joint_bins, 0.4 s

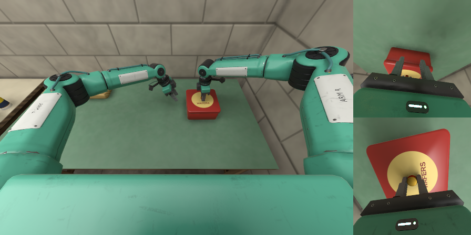R joints 95 25 -117 78 96 -70 -39, 681 -170 114, 1 -9 -100, -100 -1 -1, 27. L joints 81 22 -96 74 104 -57 -44, 682 6 122, 0 -47 -88, 100 0 0, 44. Torso joints 684. Base. Head 0 54. Camera 130 0 664, 58 0 -82, 0 -100 0

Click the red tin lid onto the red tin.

126 128 128 127 127 129 128 0 128 128 128 128 128 128 128 102 128 128 128 128 128 128
